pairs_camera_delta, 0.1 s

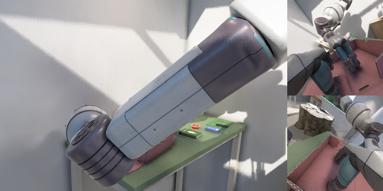R 2 231 1056, -3 98 21, -58 16 -80, 80, tips 22 7 153, 30 109 154, 6 106 154. L -87 214 1065, 21 83 51, -56 54 -64, 4, tips 24 -27 133, 30 -52 80, 8 -50 80. Base. Camera 1267, 3 -98 -21

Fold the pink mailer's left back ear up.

R: position x=+2 y=+17 z=+6 rotation rx=+1.7 ry=+0.4 rz=-1.3 grip=+3 thumb thumb_x=-1 thumb_y=-1 thumb_z=+0 index index_x=+0 index_y=+0 index_z=+0 middle middle_x=+0 middle_y=+4 middle_z=+1 | L: position x=+0 y=+10 z=+5 rotation rx=+2.5 ry=+0.4 rz=-2.0 grip=-1 thumb thumb_x=+0 thumb_y=-1 thumb_z=-1 index index_x=+0 index_y=+0 index_z=+0 middle middle_x=+0 middle_y=+0 middle_z=+0
